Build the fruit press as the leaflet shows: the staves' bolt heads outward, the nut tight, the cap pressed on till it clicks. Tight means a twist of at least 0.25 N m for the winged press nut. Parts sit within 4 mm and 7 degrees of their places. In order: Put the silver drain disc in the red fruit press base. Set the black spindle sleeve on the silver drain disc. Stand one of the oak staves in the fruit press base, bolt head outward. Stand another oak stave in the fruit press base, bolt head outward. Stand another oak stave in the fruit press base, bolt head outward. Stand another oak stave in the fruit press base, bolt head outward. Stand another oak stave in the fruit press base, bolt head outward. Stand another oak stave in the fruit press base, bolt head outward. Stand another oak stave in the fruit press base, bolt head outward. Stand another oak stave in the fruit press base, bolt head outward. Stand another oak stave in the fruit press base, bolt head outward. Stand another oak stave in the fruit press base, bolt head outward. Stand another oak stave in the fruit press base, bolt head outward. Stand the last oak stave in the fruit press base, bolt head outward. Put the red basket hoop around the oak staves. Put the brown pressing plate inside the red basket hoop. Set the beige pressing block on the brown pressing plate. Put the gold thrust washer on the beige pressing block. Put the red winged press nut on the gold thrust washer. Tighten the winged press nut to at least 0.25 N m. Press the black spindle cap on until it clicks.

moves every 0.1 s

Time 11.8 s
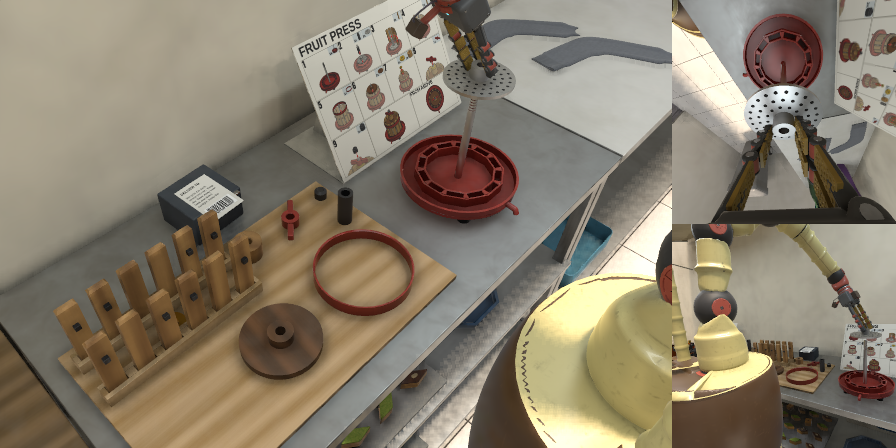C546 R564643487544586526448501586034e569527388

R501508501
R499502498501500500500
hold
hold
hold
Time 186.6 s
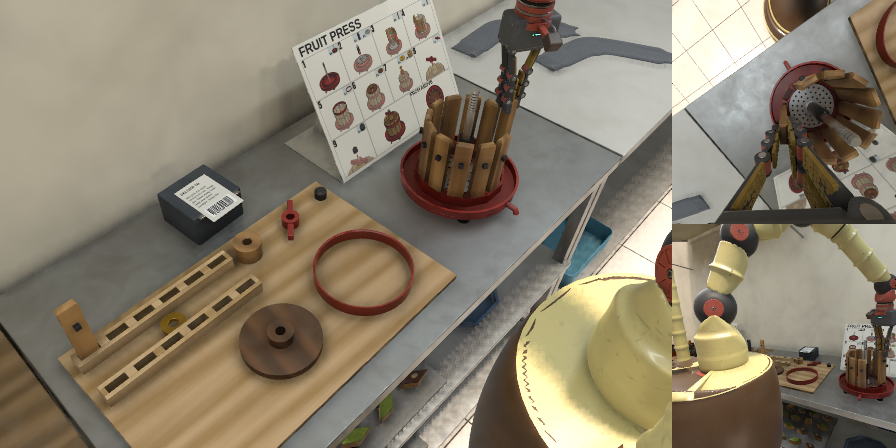C546 R584668494500600500404500472011e588534411

hold
R499498498
hold
hold
R500499499
R500502498
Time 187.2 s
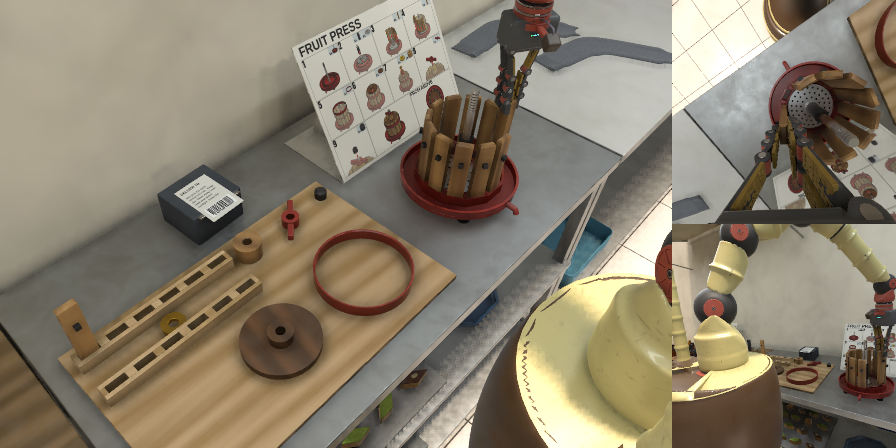C546 R584668494500600500404500472011e588534411

R500504498
R500504498
R500503499
R500504498
R500504498
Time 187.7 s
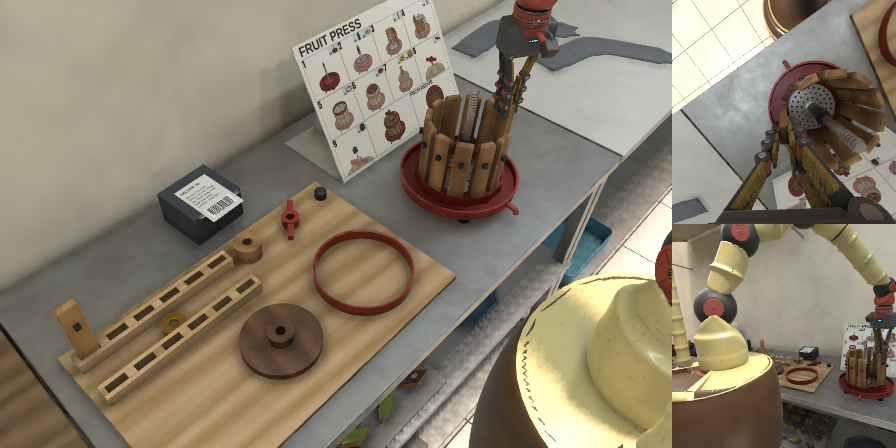C546 R584671494500600500404500472011e588536413

R500504498
R500504498
R500504498
R500504498
R500504499
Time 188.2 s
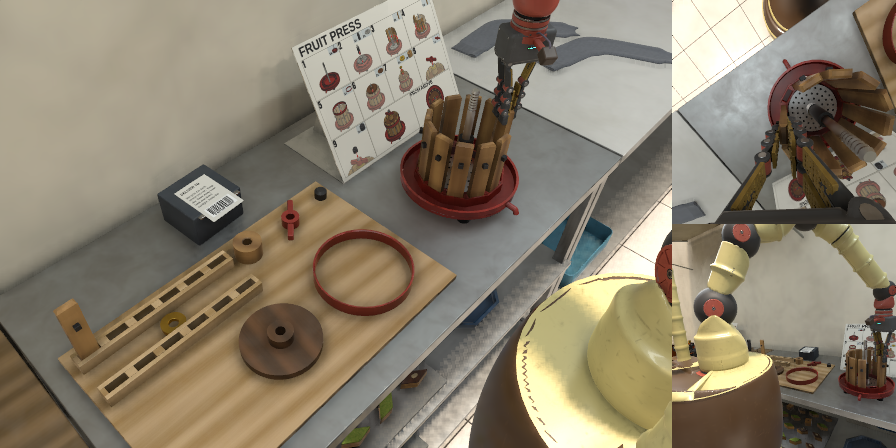C546 R584674494500600500404500472011e588537414

R500504499
R500503499
R500503498
R500504498
hold
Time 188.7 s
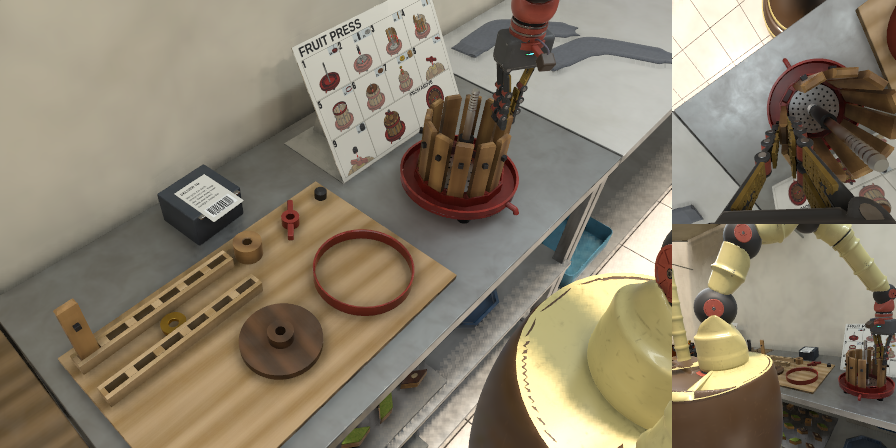C546 R584677494500600500404500472011e588539415

R500498498
hold
hold
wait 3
R500498499500500500515
R499498499500500500513
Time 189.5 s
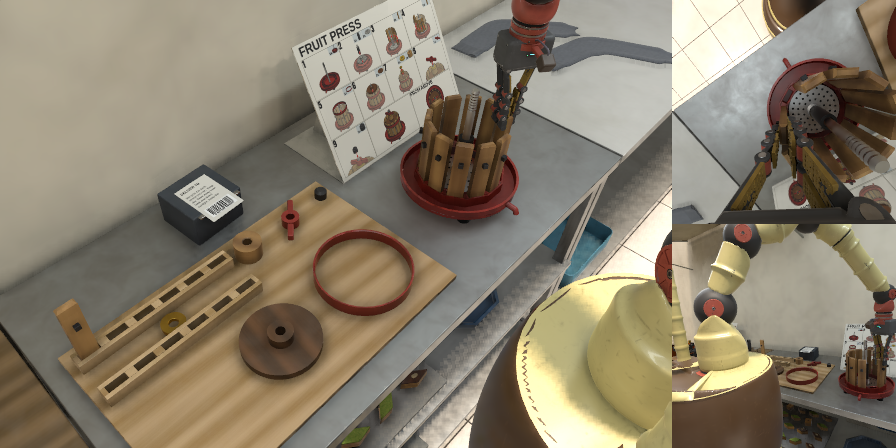C546 R584677494500600500404500472011e588539415

hold
hold
hold
hold
hold
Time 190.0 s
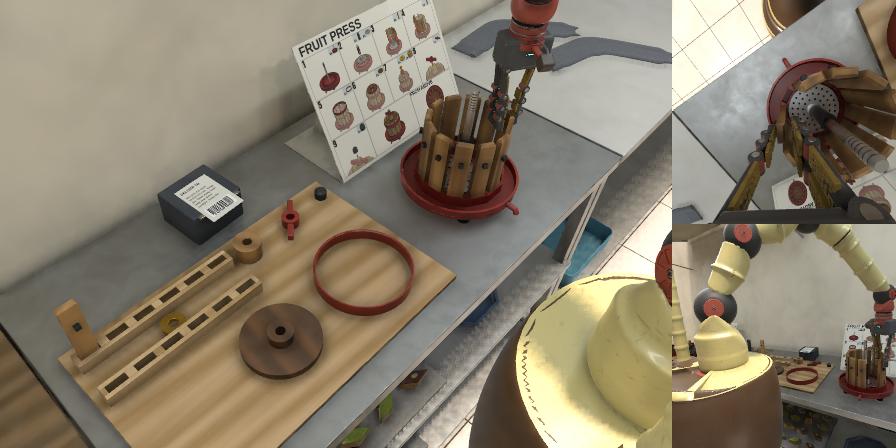C546 R584677494500600500404500472024e588539415

R500494498
R500487498500500500512
R500473499
R500459498
R495446496500498500500
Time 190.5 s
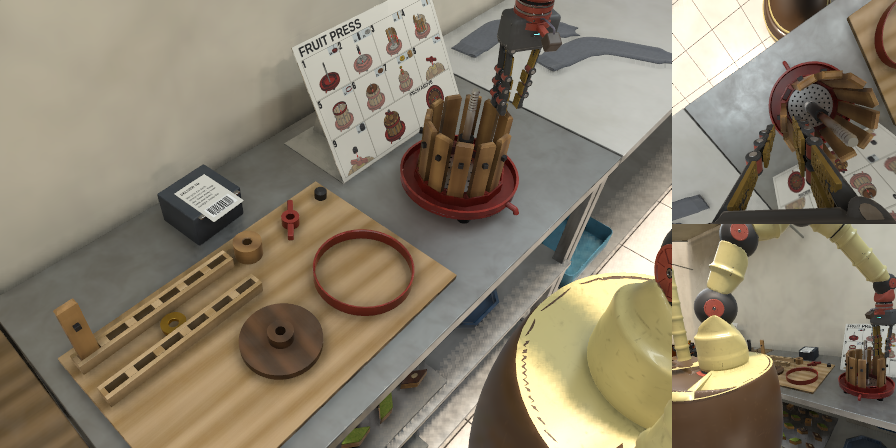C546 R584665494500600500404500472032e588534411

R489438492500495500500
R479442487500491500500
R469455480500488500500
R458474474499485500500
R448490467499482500500
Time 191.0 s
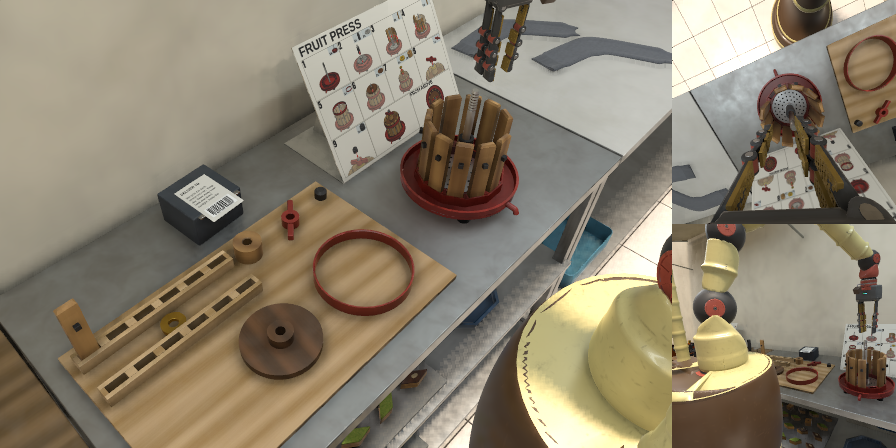C546 R569643484500600501412500453036e583520396

R442500463499480500500
R440502462499479500500
R440501462500479501500
R441502461500478501500
R441502461499478501500
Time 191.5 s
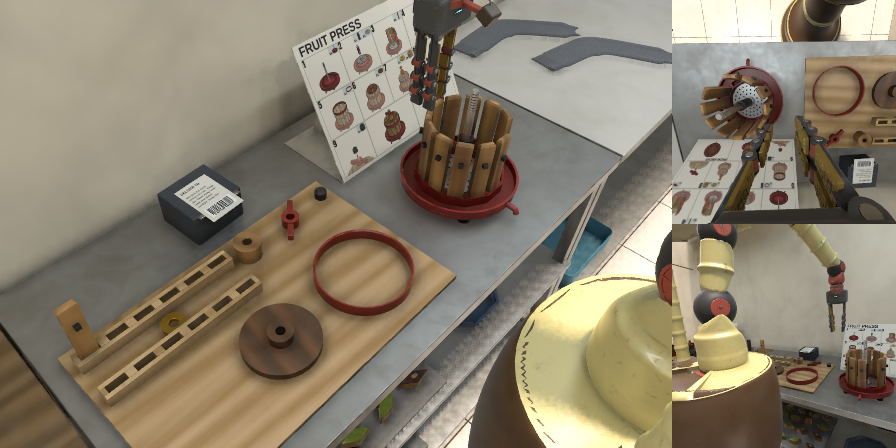C546 R537645465501600501436501423036e572516385

R440503462499478501500
R440504462499479501500
R441504462499479501500
R441503462500478501500
R441503462500478501500
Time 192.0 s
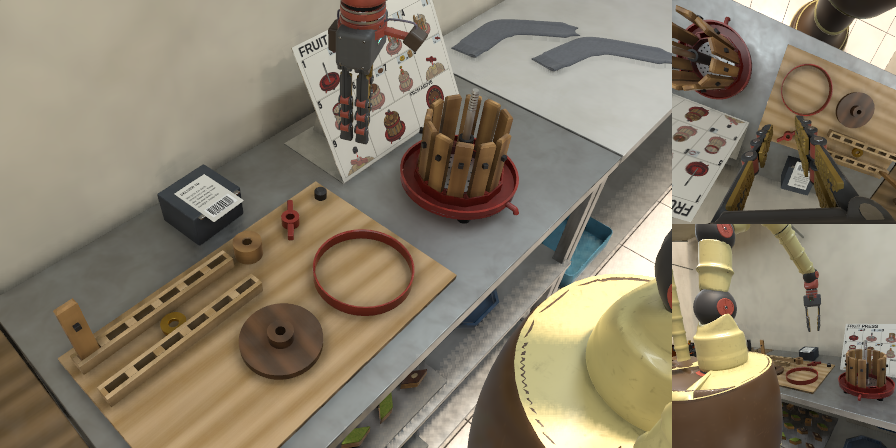C546 R506647445501600501470501405036e559517378

R441503462499478501500
R441503462499478501500
R441503463499478502500
R442503463499479502500
R442503463499479501500
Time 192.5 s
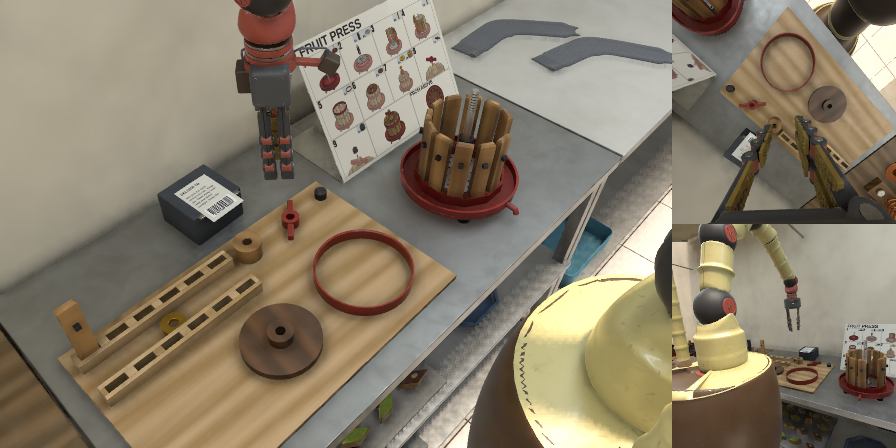C546 R475649425501600500509500400036e544520373

R441504463499478501500
R441504463499478501500
R442505463500478502500
R442505463500479502500
R442506463499479501500
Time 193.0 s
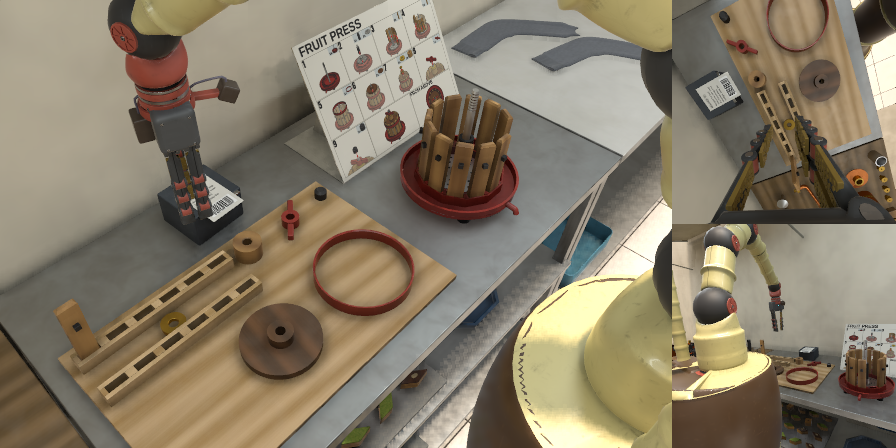C546 R443652405501600501546500411036e526529367

R442507463499479501500
R442508463500480502500
R442510463500483502500
R443511464499487501500
R447515467499491501500
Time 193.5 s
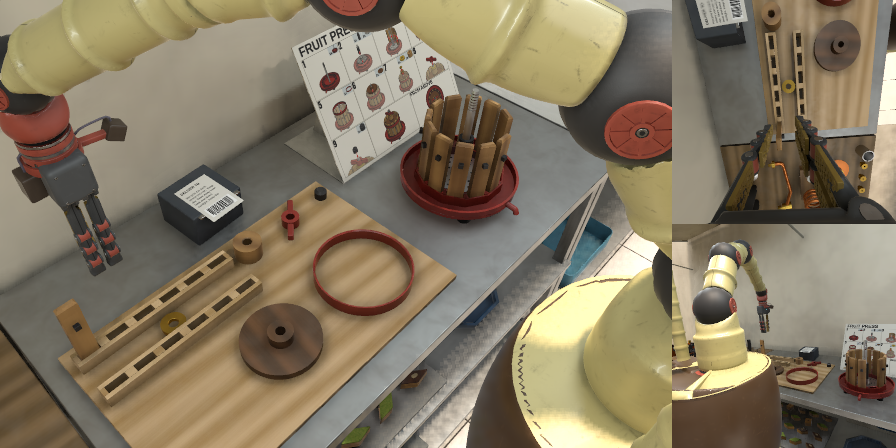C546 R412658386502600500571499429036e506545360

R454518471500495502500
R468519479
R484517488
R495511496
hold
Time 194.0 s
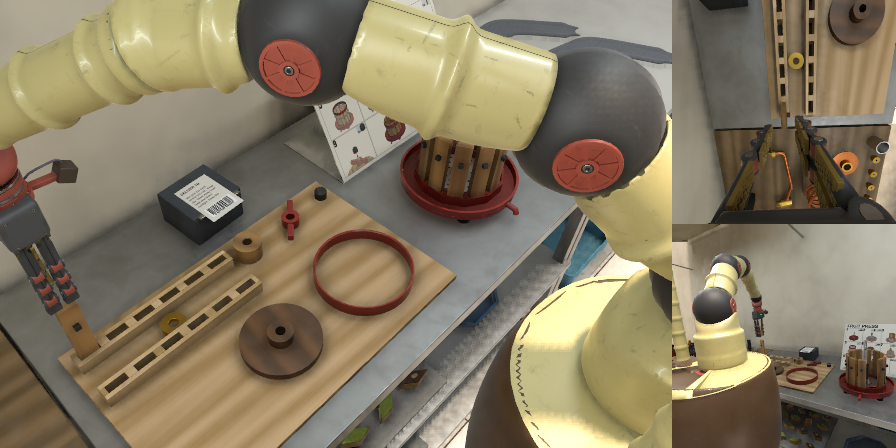C546 R400667378500600500573500431036e496558356

hold
hold
hold
R501499500
hold
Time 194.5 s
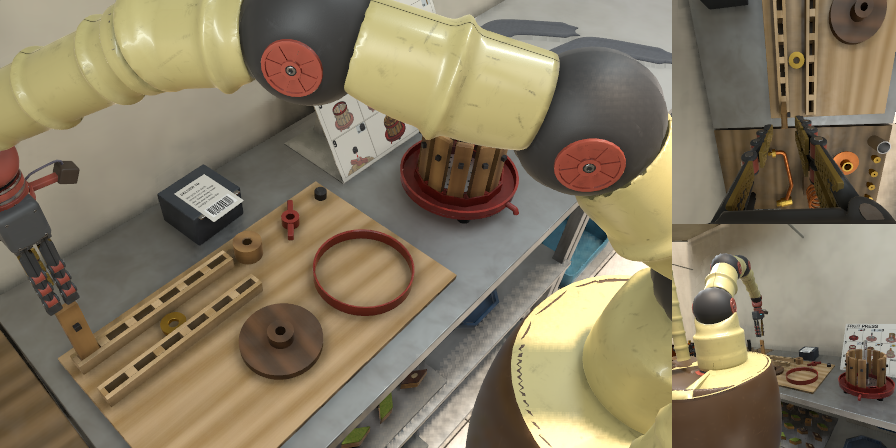C546 R400667378500600500573500431036e496559356

R503498501
R504498501
R503498501
hold
hold
hold
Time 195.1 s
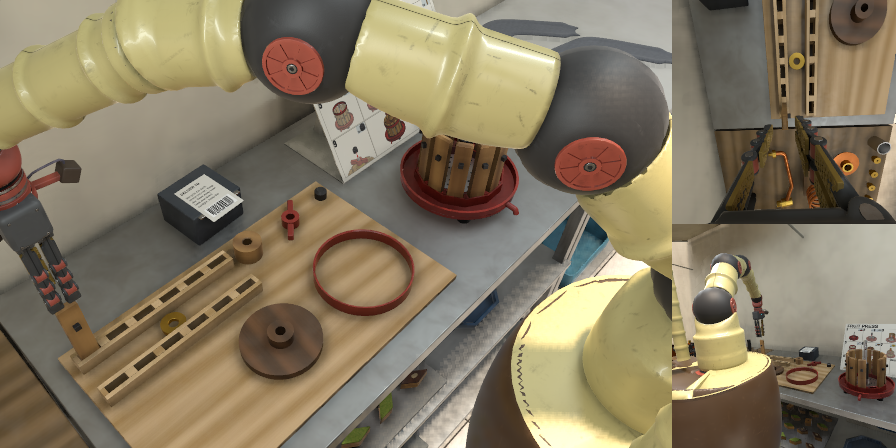C546 R400667379500600500573500431036e496558357

R502505500
R503513500
R503524500
R502528500
R502525500
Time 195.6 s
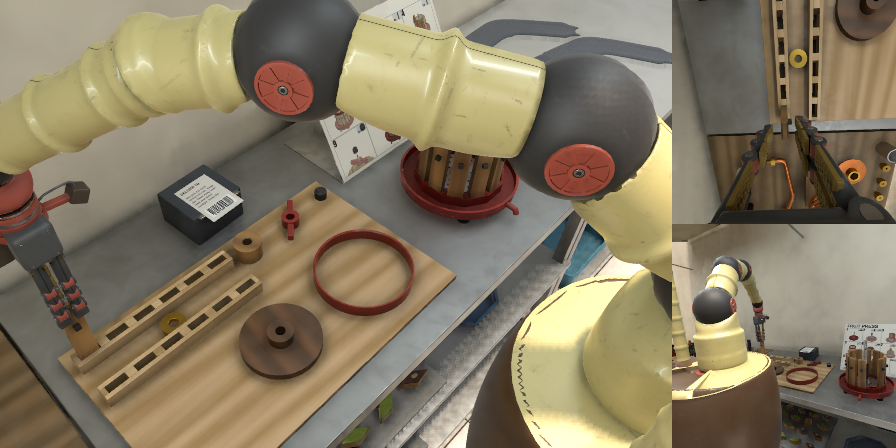C546 R400678379500600500573500431036e494563357

R502516500500500500472
R502505500
hold
hold
hold
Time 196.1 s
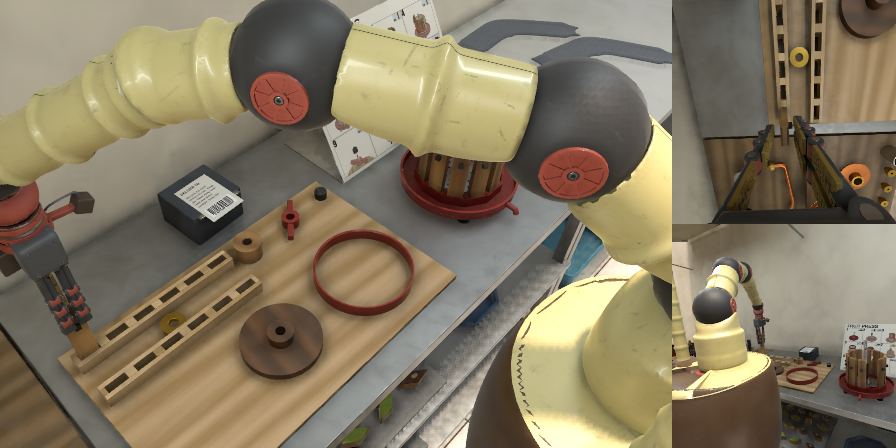C546 R400681379500600500573500431027e493566357

hold
hold
R502498499
hold
hold
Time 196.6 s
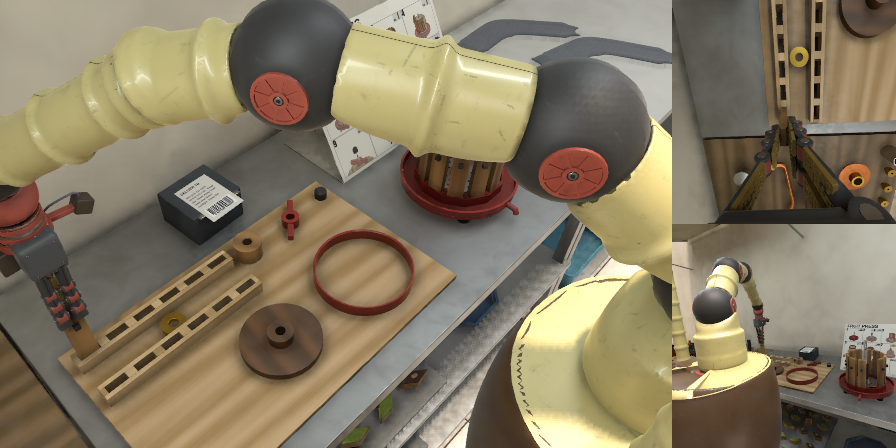C546 R400681379500600500573500431011e493566357

R502497500500500500496
R502491500
R502482500
R503467501
R508456503
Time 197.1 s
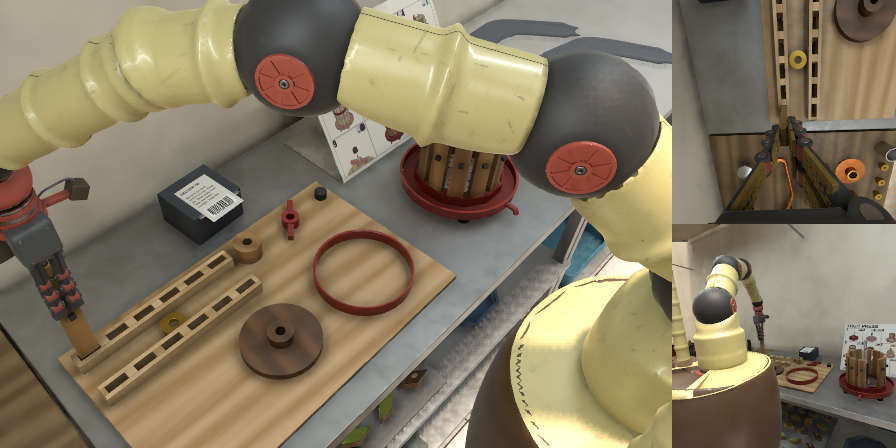C546 R401673379500600500573500431011e495562357

R520453510500499500500
R534458518500498500500
R549468527499497500500
R557477532499496499500
R562483534500496499500
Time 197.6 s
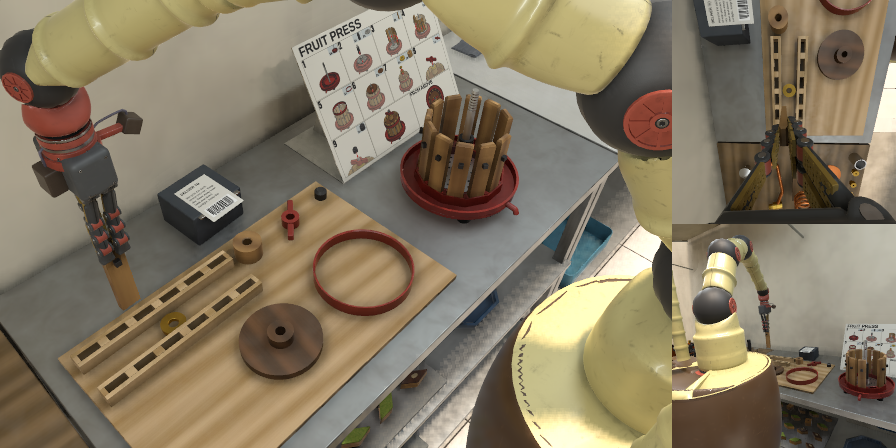C546 R419657390499600500575501434011e510541361

R562485533500495499500
R562485533500494499500
R562485534500494498500
R562485534501495498500
R562485534501495499500
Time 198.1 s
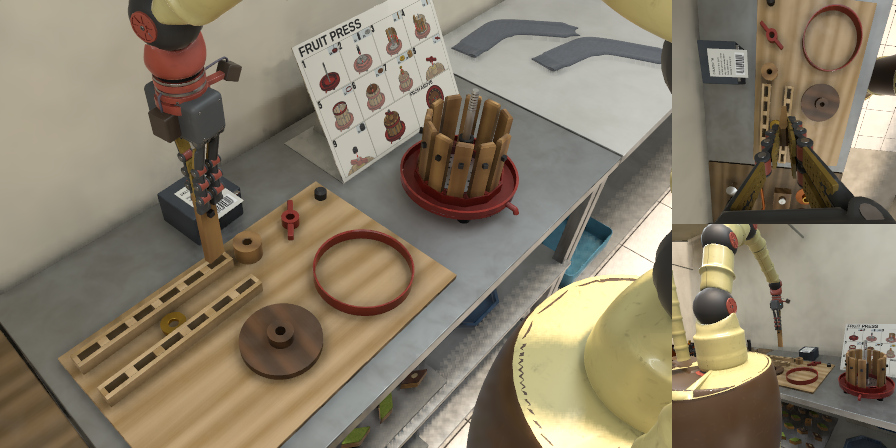C546 R454649409499600500582501443011e531525366

R562485534500494499500
R562485534500494499500
R563486534500494499500
R562486534500494499500
R562485535501494499500
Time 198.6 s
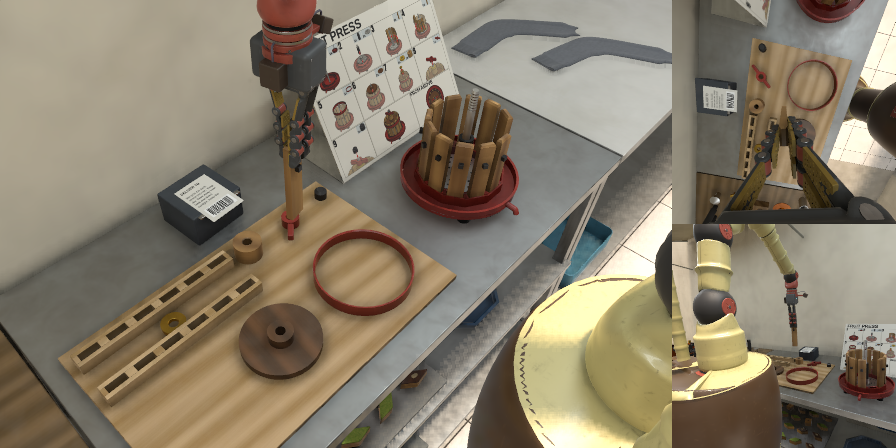C546 R486642427499600499588501452011e551516369

R562485535501495499500
R562485534500495499500
R562485534500494498500
R563486535501494498500
R563486535501494499500
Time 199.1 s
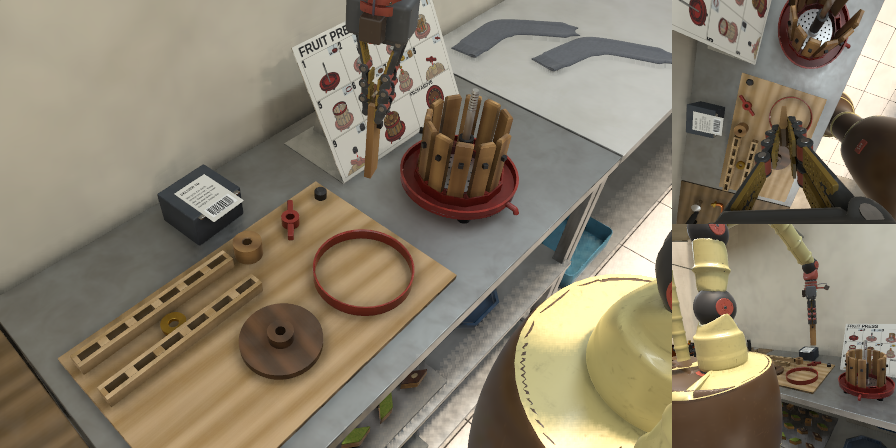C546 R515636443499600500592501460011e566511371

R563487534500495499500
R563488535500495499500
R563489535501494499500
R563489535501494499500
R563490534501495499500
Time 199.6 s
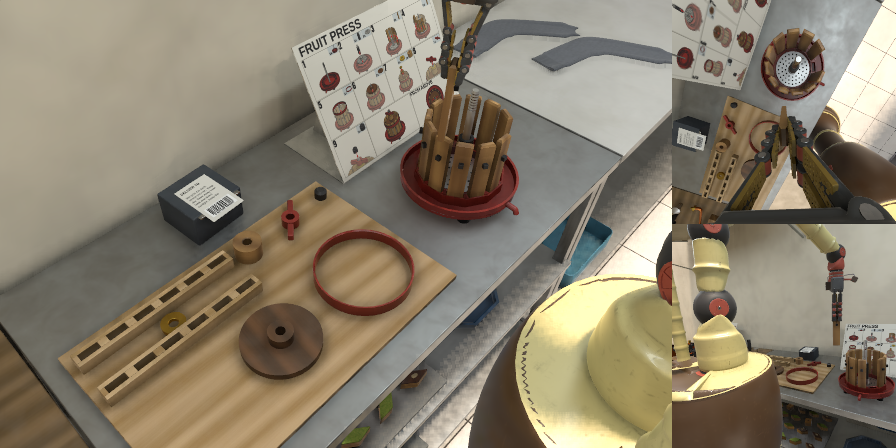C546 R550630463499600499596501470011e578510376

R562491535501495499500
R562494534500496499500
R561497534500497499500
R553503529
R542507523
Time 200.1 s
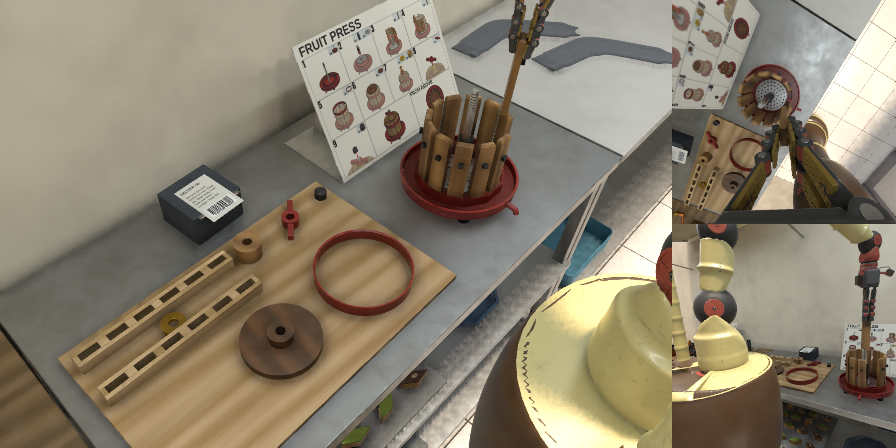C546 R580630480499600499597501475011e587513386

R525512513
R511513505
R503509500
R500502499501500499500
hold
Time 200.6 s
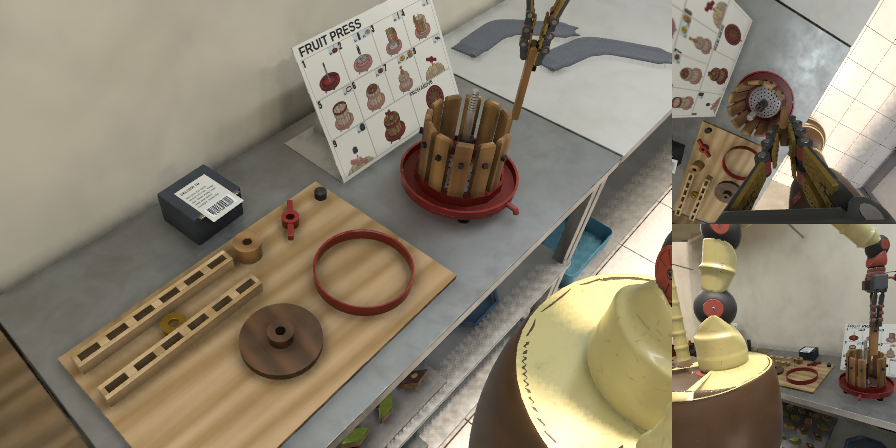C546 R585634483500600499597500475011e589516391

hold
hold
hold
hold
R499498497
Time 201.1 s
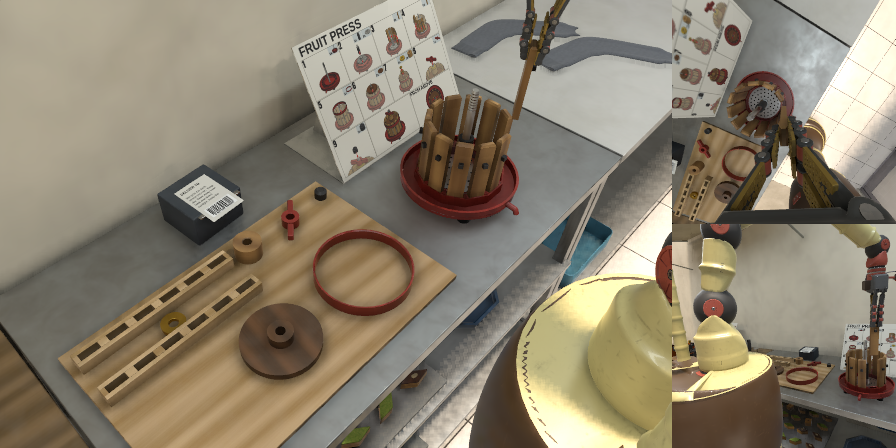C546 R585635483500600500597500475011e589516391

R498498497
R499498497
hold
hold
R500504498
R500512497
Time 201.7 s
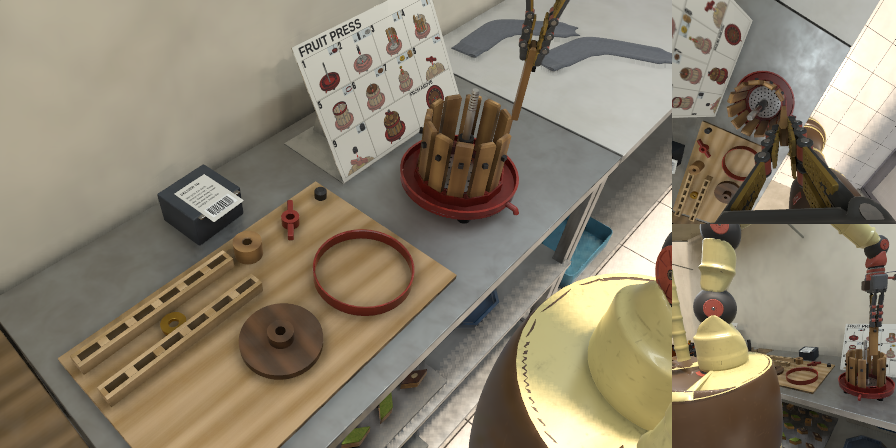C546 R585635483500600500597500475011e589516391

R500525497
R500537497
R500546497
R500549498
R500547498
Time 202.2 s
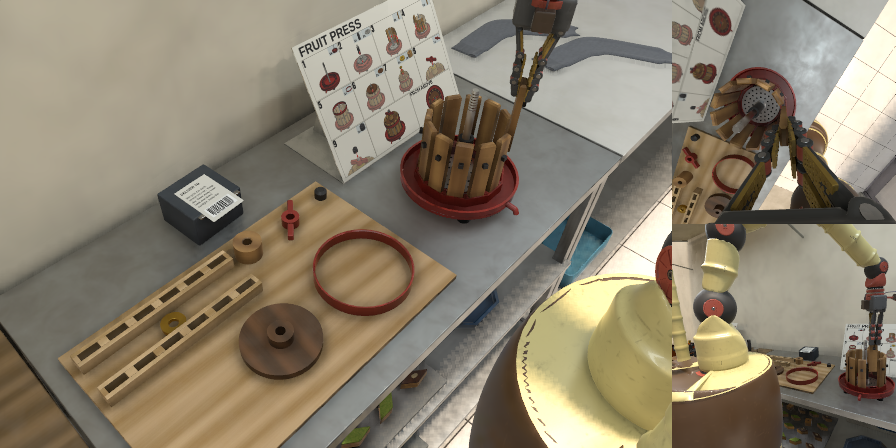C546 R585656482500600499597500475011e589524399

R500542498
R500529498
R500517497
R500506498
hold
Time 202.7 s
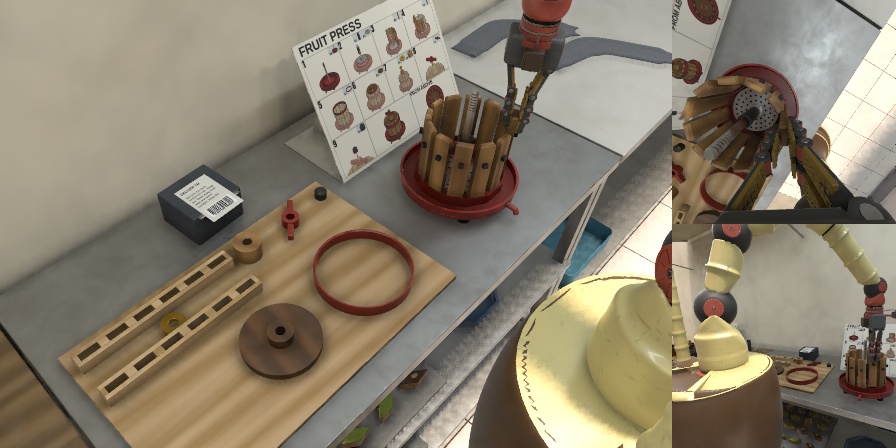C546 R585671482500600500597500475011e588530406

hold
hold
R499500499
R499503499
R500504498
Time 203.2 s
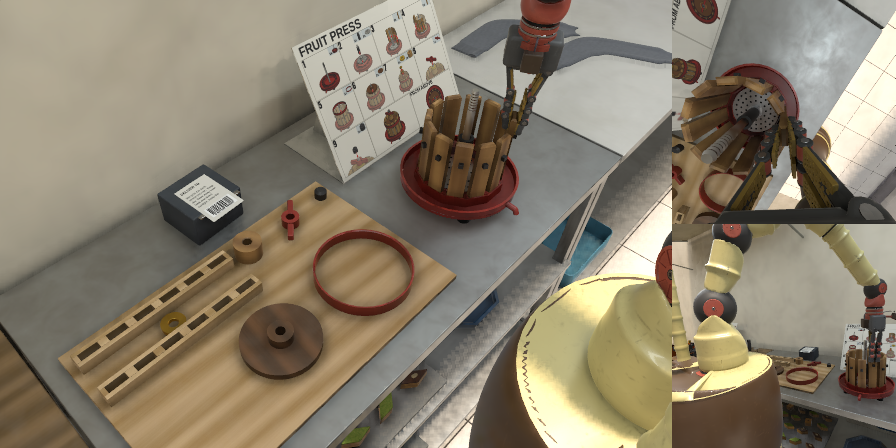C546 R584672482500600499597500475011e588531406

R500504498
R500503498
R500504498
R500505498
R500505498
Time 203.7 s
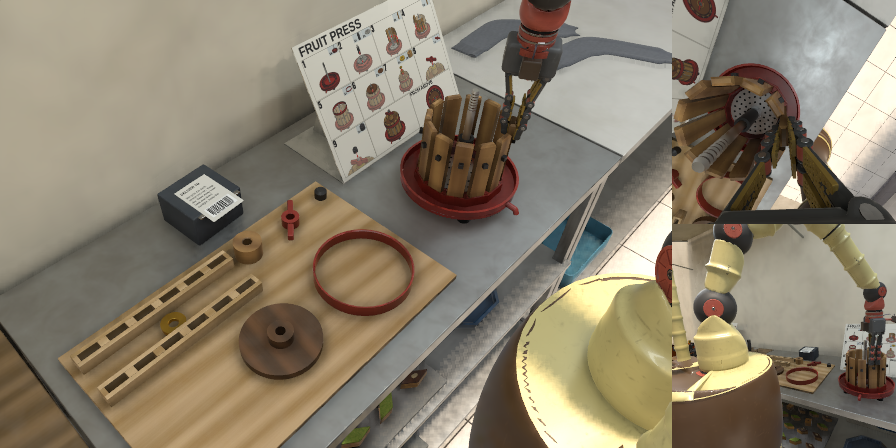C546 R585675483500600500597500475011e588532407

R500504498
R500504498
R500504498
R500503498
R500501498
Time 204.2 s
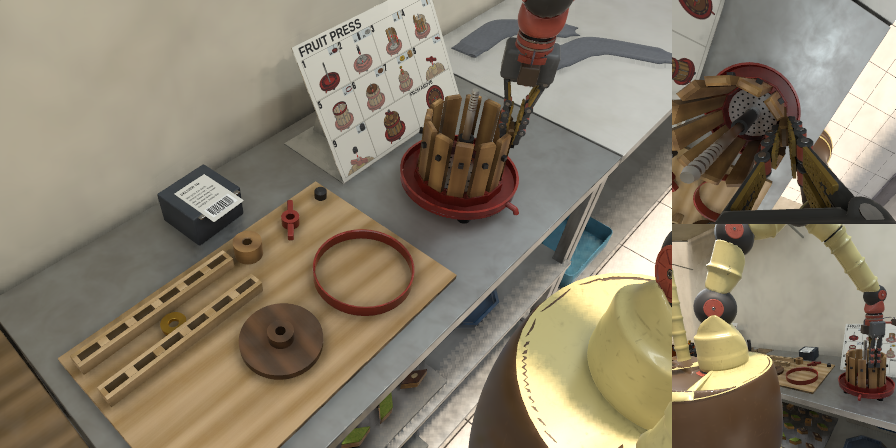C546 R585678483500600500597500475011e588534409

hold
hold
R500499498500500500515
R500499498500500500513
hold
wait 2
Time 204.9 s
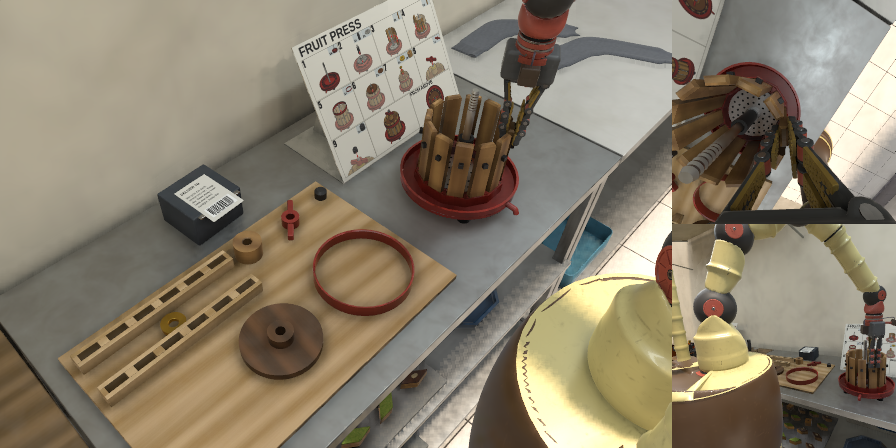C546 R585678482500600500597500475014e588534409

hold
hold
hold
R499495498
R499489499
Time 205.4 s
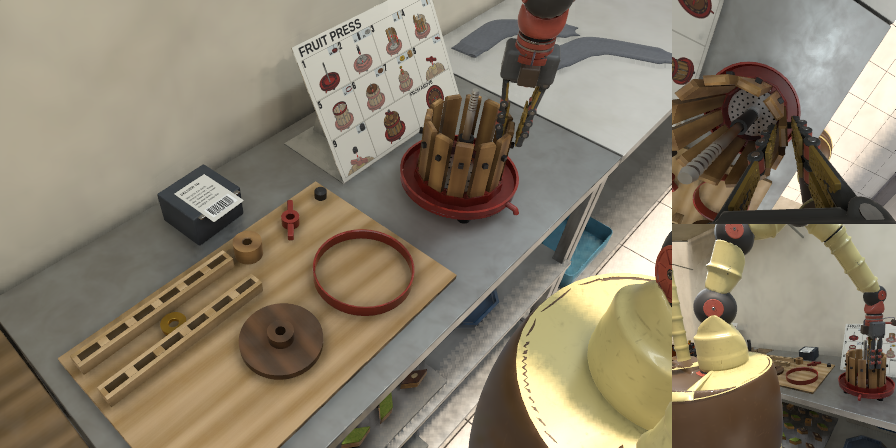C546 R585678482500600500597500475024e588534409

R500477499500500500506
R500464498500501500500
R496455495500505500500
R489452490500510500500
R479461484500517500500
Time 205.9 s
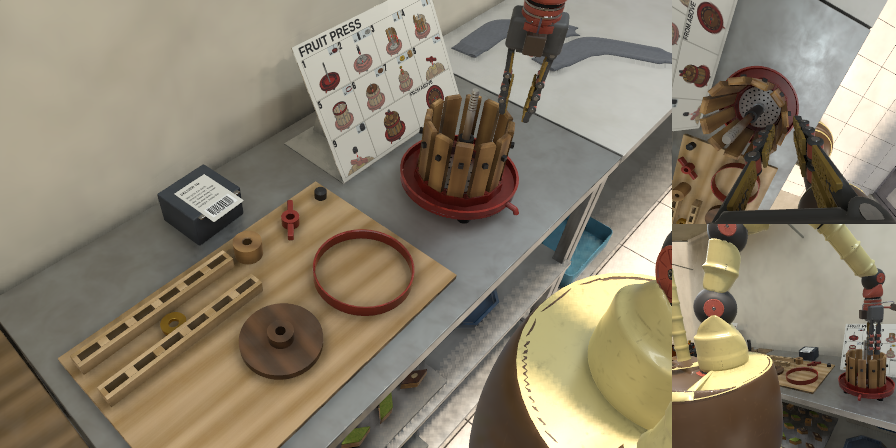C546 R583660481500600501595500468030e588524399

R469478477499524500500
R460496471499531500500
R453509466499536500500
R450516461499540500500
R449519460500542500500
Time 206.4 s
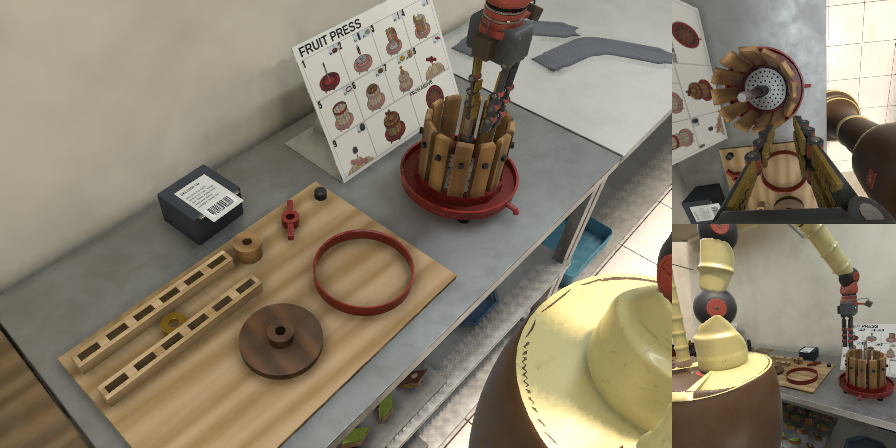C546 R562659465501600500562500422030e579519390

R449518460500542500500
R450518460500542501500
R449518461500542501500
R449519461500542501500
R449520461500541501500
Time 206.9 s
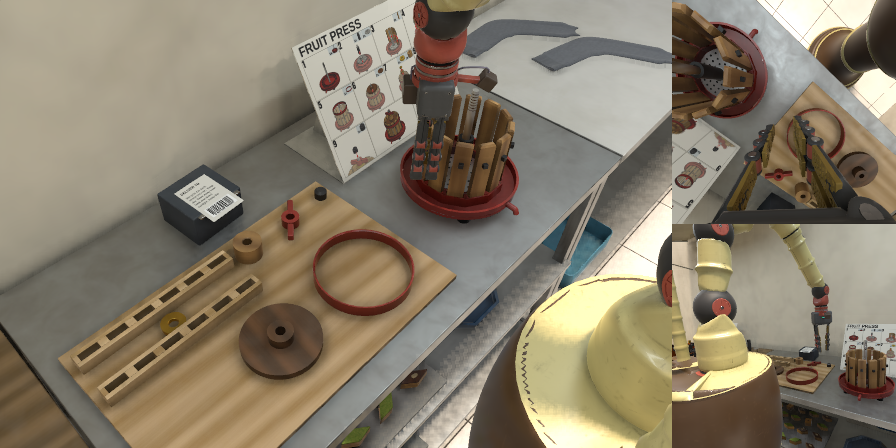C546 R535669445501600501490501400030e566521384

R450521461500541501500
R451522461499542501500
R451523462500542501500
R452525463500539501500
R452528463500535502500
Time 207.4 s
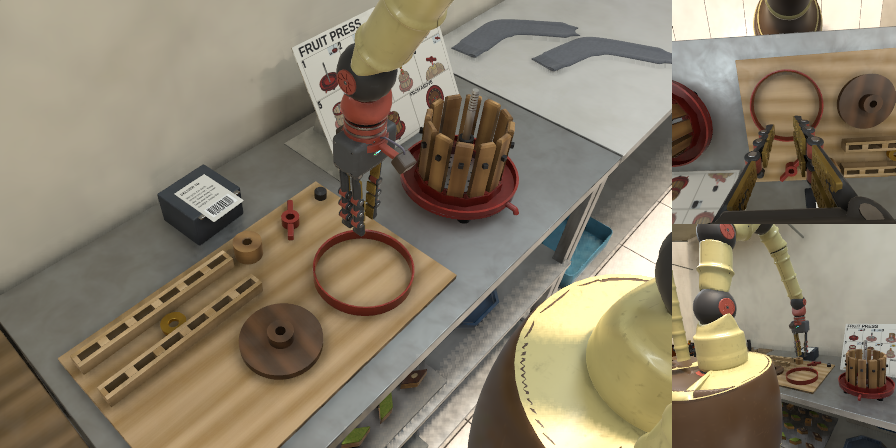C546 R511680427502600501430502429030e548527381

R457530467500526502500
R466531473499515502500
R477527482499506502500
R489522490
R497513497
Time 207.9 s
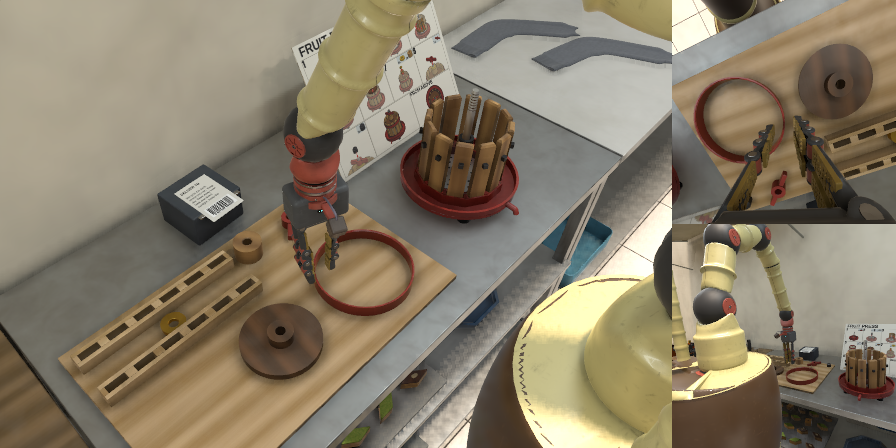C546 R492697413501600500410501456030e534538380

R501505499
hold
hold
R501499500500500500500
hold
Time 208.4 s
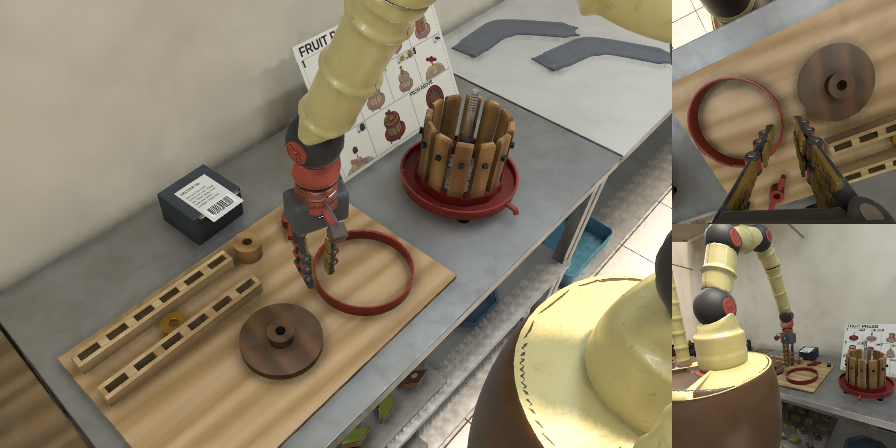C546 R492698413500600500411500455030e533539380

hold
hold
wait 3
R502498500
R503498501
hold
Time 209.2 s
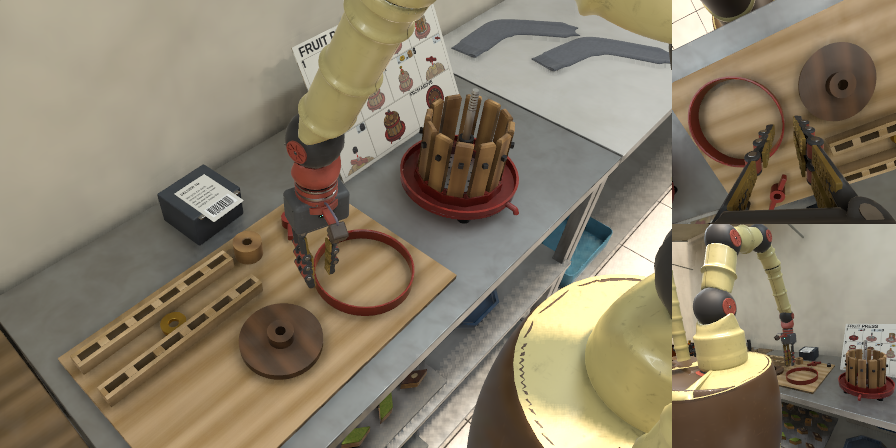C546 R492698413500600500411500455030e534539380

hold
hold
R501504500
R501511501
R501519501
R502523501
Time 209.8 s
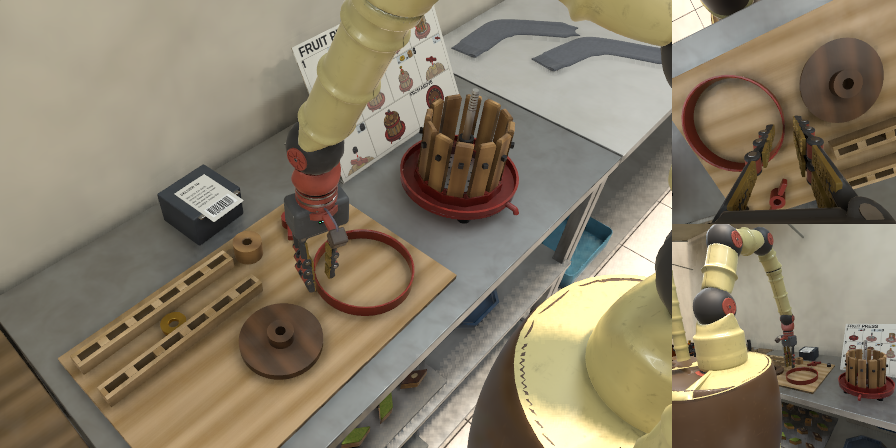C546 R492703414500600500411500455030e531542382

R502519501
R502512500500500501470
R501505500
hold
R501498500501500500500
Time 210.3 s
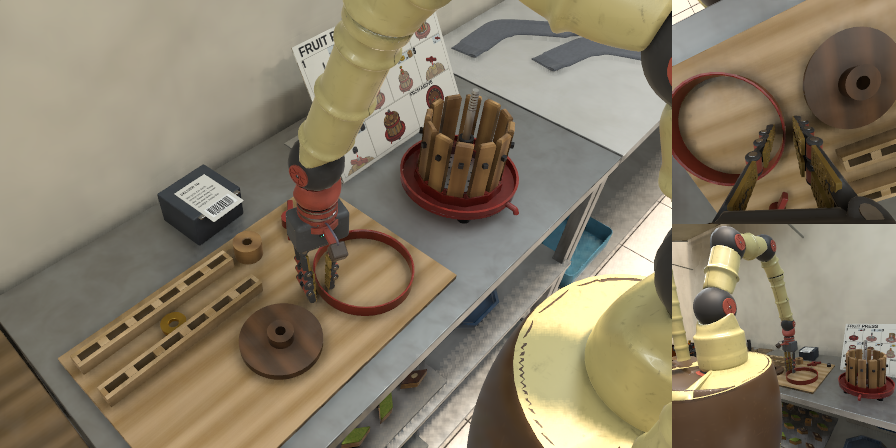C546 R492710414500600500411500455026e529547385

hold
hold
R501498500
hold
hold
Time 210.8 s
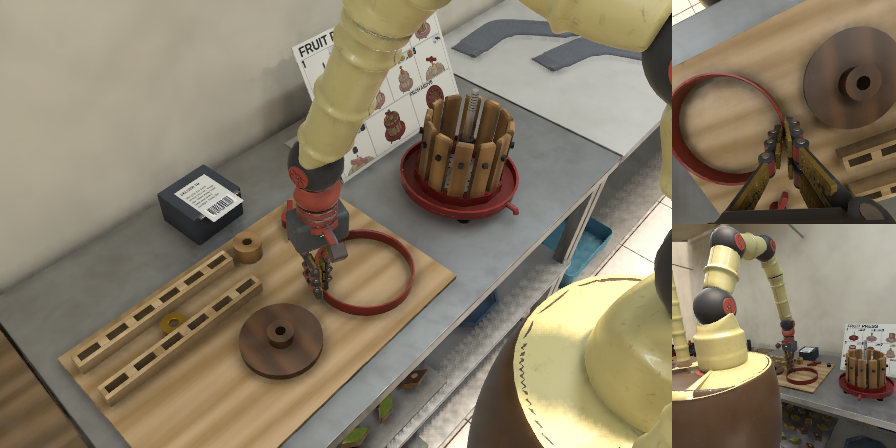C546 R492710414500600500410500455003e529547384

hold
R501497500
R501491500
R501483500
R502468502
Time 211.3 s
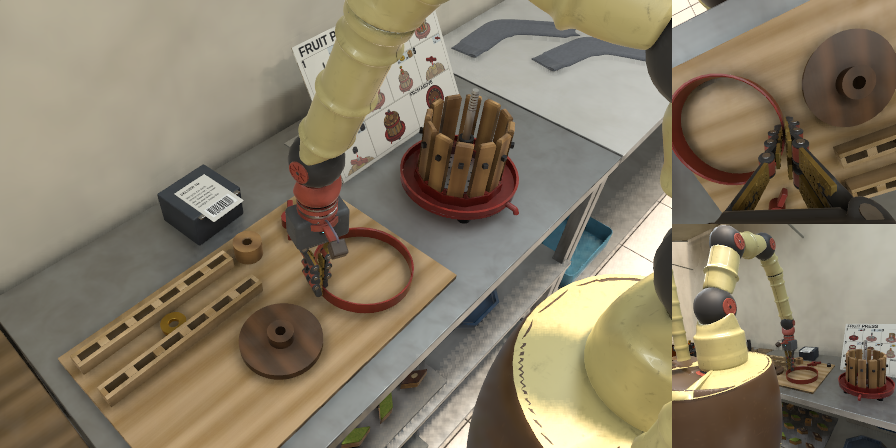C546 R492707414499600500411499455003e530545384

R505455503
R508445508500499499500
R513444512
R516445518500499499500
R519448522500498499500
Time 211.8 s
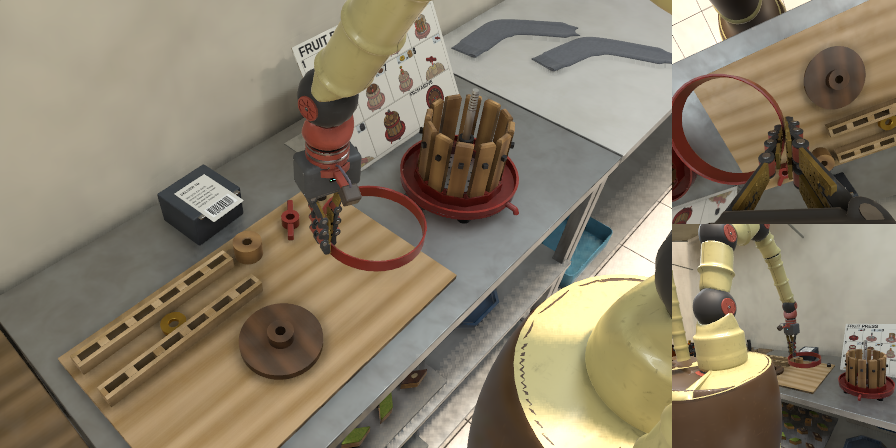C546 R496684418499600500411499455003e544528378

R523451526
R526453529
R529457532500499499500
R531460533500498498500
R533464535
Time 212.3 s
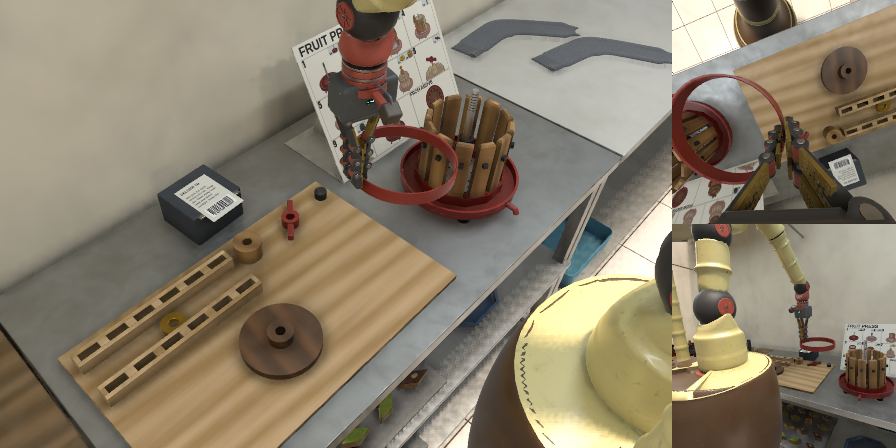C546 R510659434499600499412498452003e558518376

R534466538501499499500
R535469539501499499500
R536470540501498499500
R537473540
R538475541501499498500
